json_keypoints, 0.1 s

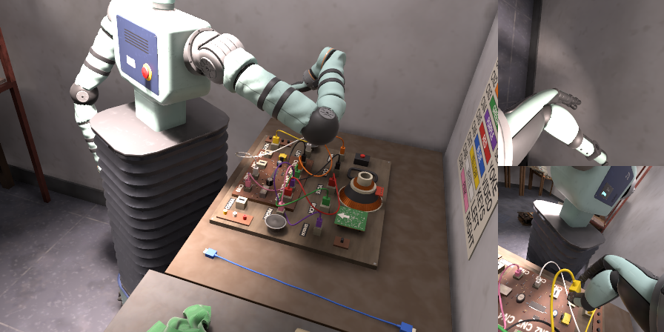R 254 -277 1029, -24 -9 -97, -34 94 -1, 7, tips 14 25 104, 13 52 105, 6 37 53. L 53 303 710, 94 1 34, -27 -61 74, 81, tips 13 10 103, 18 -89 104, 3 -90 105. Base. Camera -592 -1055 1613, 55 61 -56, 76 -65 4
{"right": {"points": [282.2, -265.6, 1145.4, 258.1, -289.7, 1029.5, 248.9, -264.2, 1029.3], "thumb": [13.7, 24.9, 103.8], "index": [13.0, 51.6, 104.9], "middle": [5.8, 37.5, 53.2]}, "left": {"points": [-60.0, 302.2, 668.4, 39.2, 272.3, 747.2, 66.1, 334.0, 672.4], "thumb": [12.7, 10.4, 103.3], "index": [17.8, -89.1, 104.2], "middle": [3.4, -89.6, 105.2]}, "base": [0.0, 0.0, 0.000]}

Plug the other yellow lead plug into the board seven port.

{"right": {"points": [248.6, -242.7, 1113.0, 219.0, -267.3, 998.9, 210.6, -249.2, 998.9], "thumb": [15.2, 37.4, 99.8], "index": [14.9, 39.7, 101.0], "middle": [5.7, 37.0, 53.4]}, "left": {"points": [-60.1, 302.4, 668.2, 38.9, 272.5, 747.1, 66.0, 334.2, 672.4], "thumb": [12.7, 10.2, 103.3], "index": [17.8, -89.0, 104.3], "middle": [3.4, -89.4, 105.3]}}
